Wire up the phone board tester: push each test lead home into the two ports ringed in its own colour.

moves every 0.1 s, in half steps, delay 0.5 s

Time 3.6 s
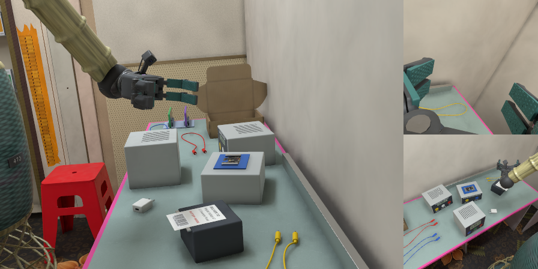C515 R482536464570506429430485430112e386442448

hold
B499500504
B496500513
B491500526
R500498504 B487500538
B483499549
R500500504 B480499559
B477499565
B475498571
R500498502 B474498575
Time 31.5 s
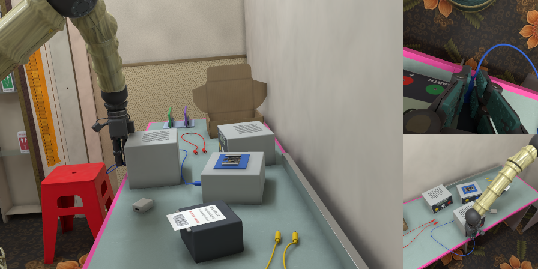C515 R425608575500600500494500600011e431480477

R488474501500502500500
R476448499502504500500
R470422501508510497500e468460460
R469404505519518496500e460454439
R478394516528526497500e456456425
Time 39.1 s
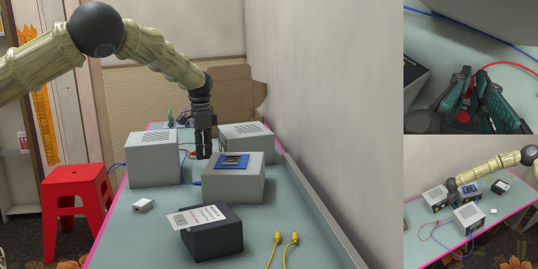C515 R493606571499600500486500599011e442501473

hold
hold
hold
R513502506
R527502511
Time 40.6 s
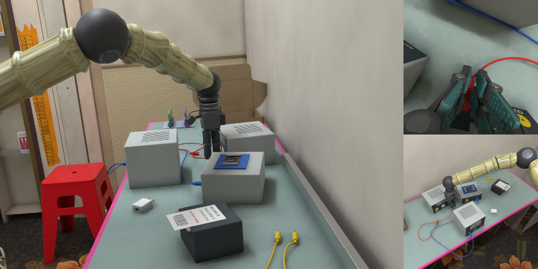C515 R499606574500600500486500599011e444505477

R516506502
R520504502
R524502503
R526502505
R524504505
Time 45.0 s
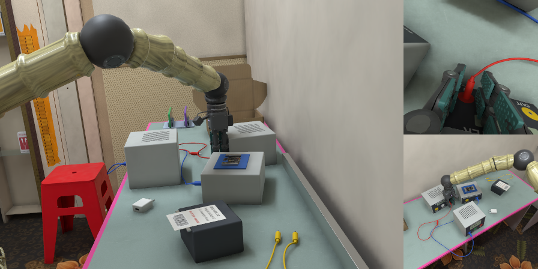C515 R505608575500600500486500599028e445508480

R468456557516520480500e475448507
R465466561516524482511e476452517
R458478568513530491500e482464536
R455488576510532501505e486478553
R458504574503530510500e493496568
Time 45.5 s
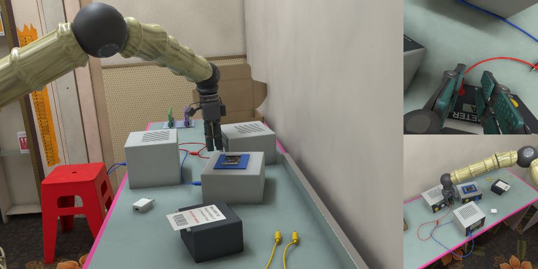C515 R500597581508600505493496600028e441499479

R459514566496528518500e498512574
R461526558490524521500e503528579
R466536553487520523500
R473538543490514517500
R480534532493508509500
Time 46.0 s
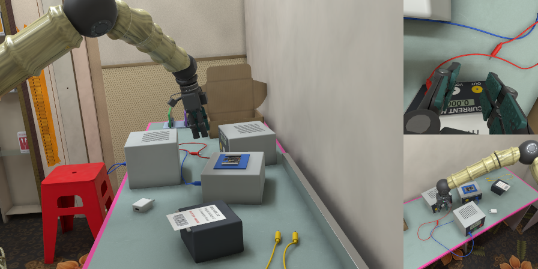C515 R489593600515598511520486597044e437491491

R488520515
hold
hold
hold
R499516508500502500492
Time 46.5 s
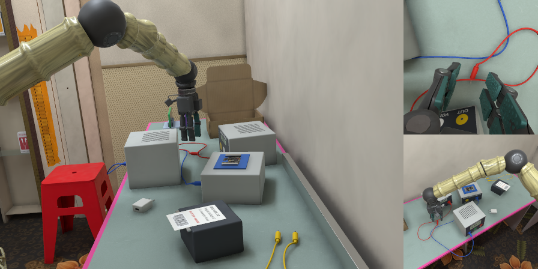C515 R480601613500600500538500593044e437499510

R498532514500504500484
R496544514500504500500e508528517
R497544512
R499538508
R498528504
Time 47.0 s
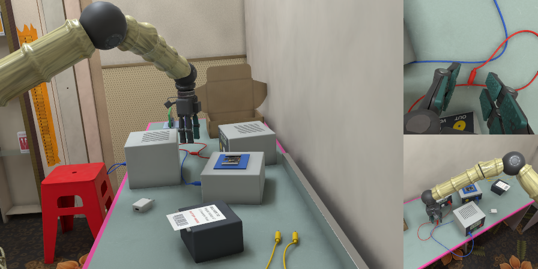C515 R480604614500600500539500592040e437500512

R500514500
R504502496
R513498493
R519500492
R521500490
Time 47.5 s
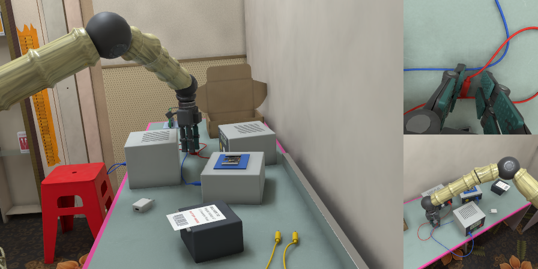C515 R479614617500600500540500592028e439506516

R519500488
R513502493
R504506498
R498506500
R494504499
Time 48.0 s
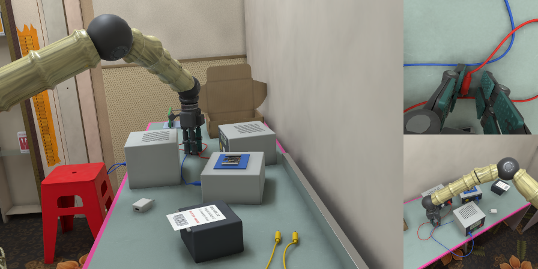C515 R483615615500600500540500592028e440507515

R490502503
R485502504e500500498
R481502506e500500498
R483502506
R487502505
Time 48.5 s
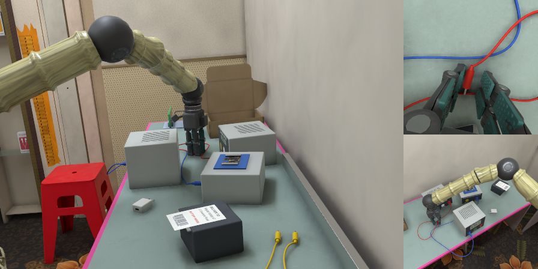C515 R484616614500600500540500592028e440507514

hold
hold
hold
R496502504
R491502505500500502472
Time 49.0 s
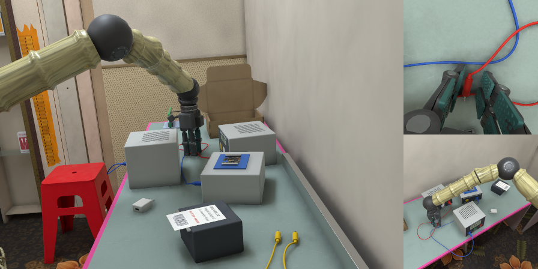C515 R481616615500600500540500592028e439506514

hold
hold
hold
R500500500
R500492500
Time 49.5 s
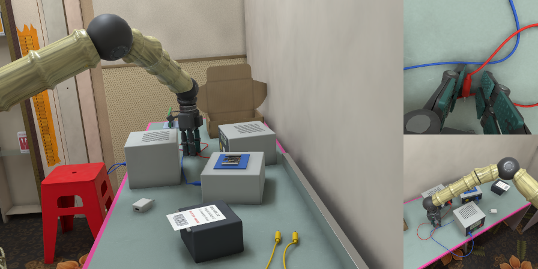C515 R480616615500600500540500592028e439506515

R500480500
R500466500
R500460500
R500474500
R500492500
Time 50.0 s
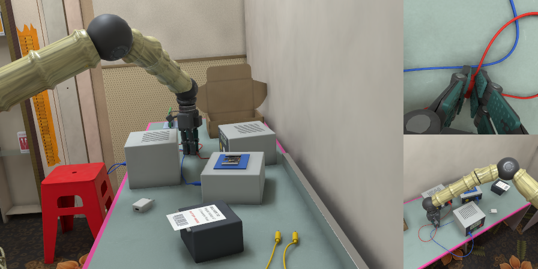C515 R480615615500600500540500592011e439506515

hold
hold
R477482504502500498500e497486488
R453464505506498497500
R433450503515496494500
